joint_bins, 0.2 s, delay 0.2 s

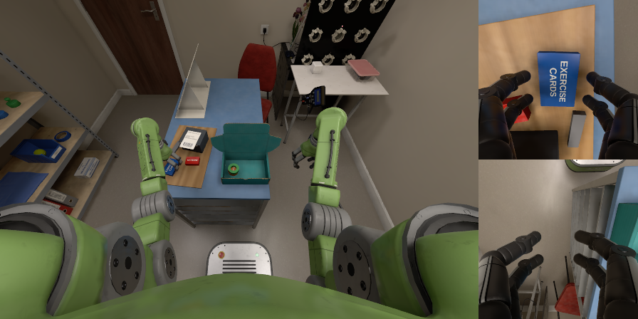R joints 13 -21 87 48 61 -149 -42, 474 -286 971, 0 0 -100, 0 100 0, 43, tips 18 -30 146, 18 30 146, -18 30 146, -18 -30 146. L joints 20 1 54 49 48 -132 -78, 520 354 882, -1 0 -100, 28 96 0, 73, tips 19 45 147, 18 -45 146, -18 -45 146, -18 45 147. Torso joints 743. Base. Head 0 57. Camera 104 1 1576, 54 0 -84, 0 -100 0

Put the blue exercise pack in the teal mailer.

128 128 128 128 128 128 128 88 128 128 128 128 128 128 128 128 128 128 128 128 128 128 128 128 128 128 128 149 128 128 128 128 128 128 128 128 128 128 128 128 128 128 128 128 128 128
